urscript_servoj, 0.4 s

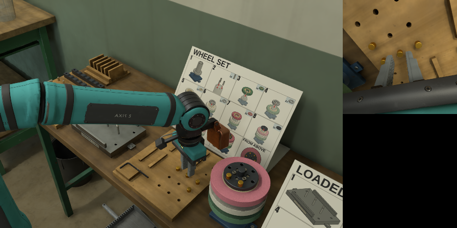R joints 43 -7 116 0 71 -10, 437 -348 873, 0 0 -100, 54 84 0, 24. Base. Camera -211 -608 1644, 70 34 -62, 44 -90 0
servoj([0.7453, -0.1148, 2.0202, -0.0023, 1.2308, -0.1798])
rq_move(200)
set_base([0.000, 0.000, 0.0000])

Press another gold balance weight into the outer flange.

servoj([0.7447, -0.1098, 2.0371, -0.0014, 1.2084, -0.1796])
